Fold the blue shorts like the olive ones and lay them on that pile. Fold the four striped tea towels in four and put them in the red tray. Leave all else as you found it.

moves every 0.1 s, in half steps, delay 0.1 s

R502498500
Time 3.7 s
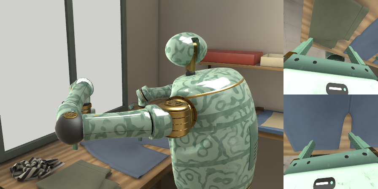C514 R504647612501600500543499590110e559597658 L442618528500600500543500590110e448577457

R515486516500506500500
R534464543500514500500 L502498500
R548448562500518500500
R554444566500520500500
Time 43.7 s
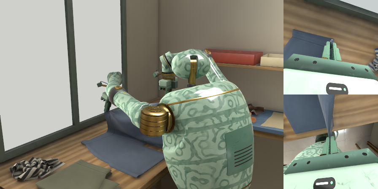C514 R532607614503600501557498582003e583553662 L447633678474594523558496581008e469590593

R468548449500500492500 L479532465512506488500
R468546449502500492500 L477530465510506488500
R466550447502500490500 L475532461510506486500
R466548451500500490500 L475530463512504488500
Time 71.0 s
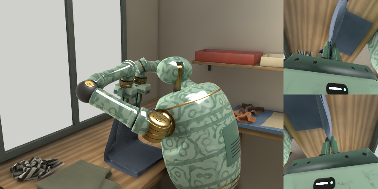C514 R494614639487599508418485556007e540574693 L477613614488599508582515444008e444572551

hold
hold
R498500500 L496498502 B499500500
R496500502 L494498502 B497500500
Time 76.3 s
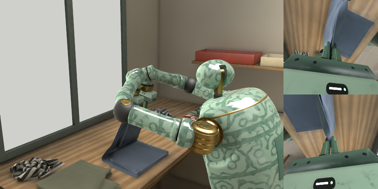C514 R502624633483598512419479555007e570592663 L485622608483598511581520445008e482589534

R545548468504500506500 L545546466504500506500
R545548468504500506500 L545546468504500506500
R545548468504498506500e510530512 L545546468504500506500
R545548468504498506500e508530510 L545548466504500506500e491528484
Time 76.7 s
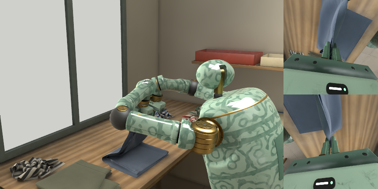C514 R511634627478596515420473554007e573597668 L494632602478596515580526446008e480594528

R547548468504500506500e506526508 L547548466506500506500
R549552466504500506500 L549550464506500508500
R551550466506500508500 L551550464504500508500
R553550466506500508500 L551550464504500508500
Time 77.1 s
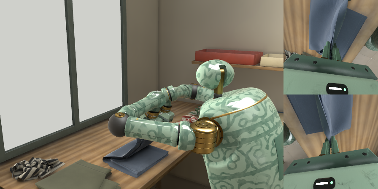C514 R520645620473595518422468553007e575603669 L504643595473594519578533447008e478599525

R551552464504500508500 L551550464504500508500
R551552464504500508500 L551550464504500508500
R551550466506500508500e481522485 L551550464504500508500e505520524
R549548468506500506500 L549546464504500508500e507522528
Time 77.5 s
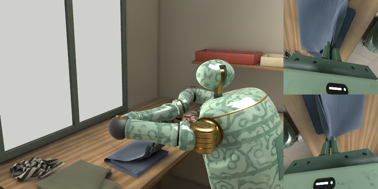C514 R531656612467592522424460552007e573606668 L514654588467592522576539449008e478602527

R531530481504500504500 L531528477e507512520
R512510494 L512510492502500502500e502502508
Le500498500
hold
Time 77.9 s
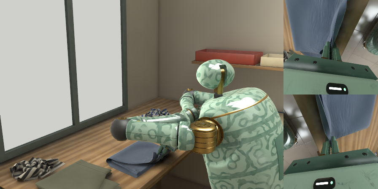C514 R537663608463590525426456550007e570609665 L521661583464590525575544450008e480605531

hold
hold
R508506496 L506506494
R514514492 L512512492
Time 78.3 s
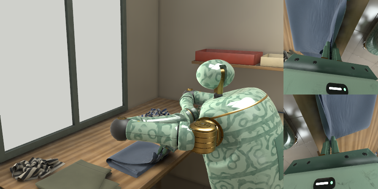C514 R537663608464590524425456550007e570609665 L520661583464590525575544450008e479605530

R516518491 L516516489
R514516492 L516516489
R510510494
L504502496
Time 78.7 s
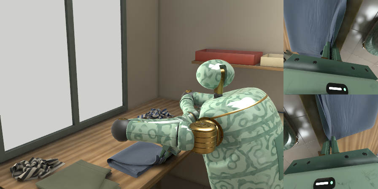C514 R540666606464590524425456550007e569611664 L523665581464590525575544450008e480607532

hold
hold
hold
R506498498496500494509 L506498496496500496507
R510498494494500490524 L510498494494500490523
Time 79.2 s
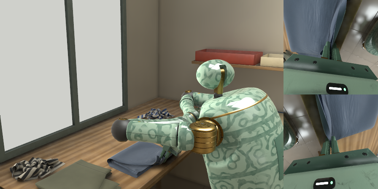C514 R540666606464590524425457550007e569611664 L523665581464590525575543450010e480607533

R514496492492500488500 L512496492492500488500
R514496492494500488516 L512496492492500488515
R512496492494500490500 L512496492494500490500
R512498492492500488500 L514498492494500488500
